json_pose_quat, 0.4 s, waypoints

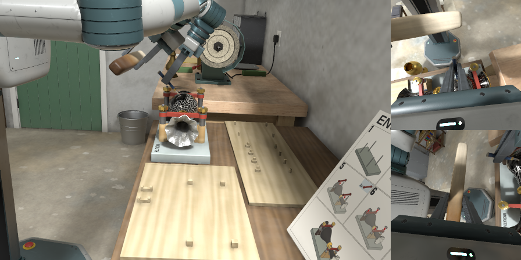R 395 88 1075, -68 34 -65, 70 4 -71, 40. L 463 241 990, -54 -3 -84, -7 100 0, 9. Base. Camera 733 -946 1237, -13 94 -33, 99 15 5
{"right": {"position": [0.395, 0.088, 1.075], "rotation": [0.390, -0.675, -0.608, 0.150], "gripper": 0.040}, "left": {"position": [0.463, 0.241, 0.990], "rotation": [0.280, 0.033, -0.959, 0.008], "gripper": 0.009}, "base": [0.000, 0.000, 0.000]}

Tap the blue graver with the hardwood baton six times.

{"right": {"position": [0.401, 0.088, 1.070], "rotation": [0.391, -0.675, -0.608, 0.151], "gripper": 0.001}, "left": {"position": [0.464, 0.243, 0.986], "gripper": 0.000}}
